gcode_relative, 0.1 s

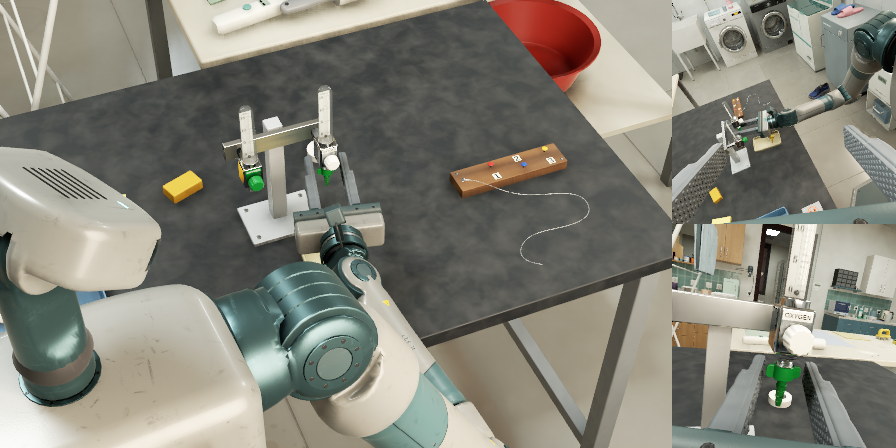R 603 -501 137, 95 -30 -1, -30 -95 1, 42. L 467 61 584, -21 -83 -52, -95 31 -11, 128. Camera -565 27 1329, 63 -29 -72, -43 -90 -1

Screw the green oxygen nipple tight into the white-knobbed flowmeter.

T1 G91 G1 X-0.2 Y-0.2 Z0.3 A-0.1 B0.3 C-3.4 S41.9
T2 G91 G1 X0.1 Y0.4 Z0.0
